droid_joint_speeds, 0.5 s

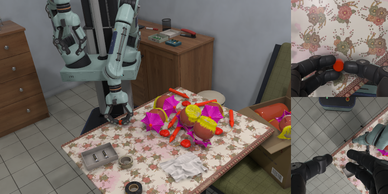R joints -38 54 -11 28 -61 139 -114, 624 56 1131, 0 0 -100, 0 100 0, 28, tips 0 -26 176, 15 25 178, -15 25 178. L joints -6 42 -7 106 -52 30 129, 637 230 725, 21 6 -98, 14 -99 -3, 9, tips 0 18 158, 15 -16 160, -15 -10 159. Torso joints 393. Camera 1801 545 1562, -86 -13 -50, -10 99 -8

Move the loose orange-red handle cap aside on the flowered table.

[0.00, 0.00, 0.00, 0.00, 0.00, 0.00, 0.00, 0.81, 0.000, 0.000, 0.000, 0.000, 0.000, 0.000, 0.000, 0.000, 0.000, 0.00, 0.00, 0.00, 0.00, 0.00, 0.00, 0.00, 0.93, 0.000, 0.012, 0.004, 0.000, -0.016, 0.006, 0.000, -0.005, 0.002, 0.000]
